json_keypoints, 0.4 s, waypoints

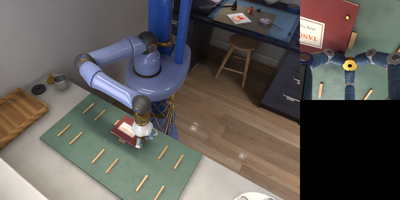R 459 120 55, 1 1 -100, 49 87 1, 18, tips 0 -17 131, 15 9 130, -15 8 131. Base. Camera 965 325 949, -63 -21 -75, -33 95 0
{"arm": {"points": [458.0, 119.3, 174.6, 450.0, 103.4, 54.4, 468.7, 136.8, 54.8], "thumb": [0.0, -17.2, 130.9], "index": [14.8, 8.6, 130.3], "middle": [-15.1, 8.2, 130.6]}, "base": [0.0, 0.0, 0.000]}

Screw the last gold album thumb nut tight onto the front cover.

{"arm": {"points": [404.2, 116.8, 161.9, 399.3, 106.8, 41.8, 408.6, 128.4, 41.9], "thumb": [0.0, -12.5, 128.5], "index": [7.6, 4.4, 126.0], "middle": [-7.7, 4.7, 126.3]}, "base": [0.1, 0.2, 0.000]}
